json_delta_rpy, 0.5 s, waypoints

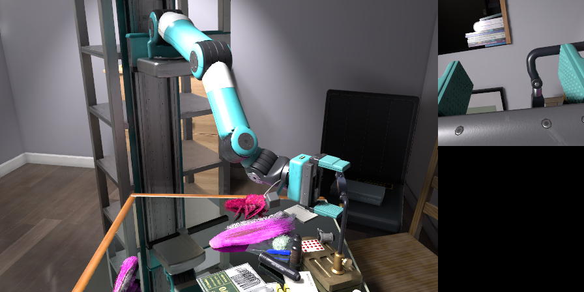R 943 -81 207, 97 26 0, 0 -1 -100, 94. Camera 1363 -652 547, -78 52 -34, 55 83 -1

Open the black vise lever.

{"arm": {"position": {"x": -16.4, "y": 15.8, "z": -39.2}, "rotation": {"roll": 0.0, "pitch": 0.2, "yaw": 0.0}}}
